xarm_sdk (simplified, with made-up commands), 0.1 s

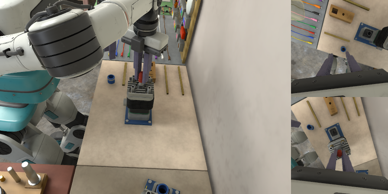R 431 -64 182, 1 0 -100, 86 -51 1, 18. L 298 130 139, 1 0 -100, 47 -88 1, 50. Base. Camera 417 -621 644, 4 71 -70, 100 2 8
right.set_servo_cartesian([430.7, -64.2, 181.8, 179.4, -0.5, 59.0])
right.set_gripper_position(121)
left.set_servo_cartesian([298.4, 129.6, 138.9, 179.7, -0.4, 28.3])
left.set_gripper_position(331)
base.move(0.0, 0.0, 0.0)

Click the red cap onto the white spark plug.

right.set_servo_cartesian([430.6, -65.1, 157.8, 179.8, 0.1, 59.1])
right.set_gripper_position(51)
left.set_servo_cartesian([300.2, 129.4, 138.6, 179.8, -0.2, 28.3])
